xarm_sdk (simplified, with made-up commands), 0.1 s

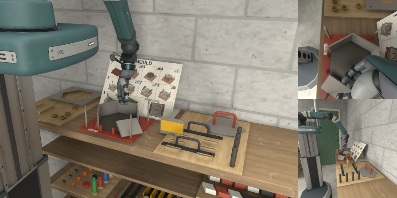R 98 489 153, 37 -63 -68, -52 47 -71, 23, tips 15 28 125, 21 66 125, 4 66 125. Base. Camera 476 -495 553, -25 90 -35, 96 27 3
arm.set_servo_cartesian([98.2, 489.1, 152.7, -133.8, -8.4, -141.2])
arm.set_gripper_position(208)
arm.move_thumb(14.9, 27.8, 124.5)
arm.move_index(21.2, 66.4, 125.5)
arm.move_middle(4.2, 66.1, 125.3)
base.move(0.0, 0.0, 0.0)

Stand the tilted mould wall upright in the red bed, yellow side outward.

arm.set_servo_cartesian([96.5, 493.4, 151.7, -132.9, -9.8, -138.9])
arm.set_gripper_position(140)
arm.move_thumb(15.9, 35.8, 122.5)
arm.move_index(21.3, 58.4, 123.5)
arm.move_middle(4.2, 64.1, 124.3)
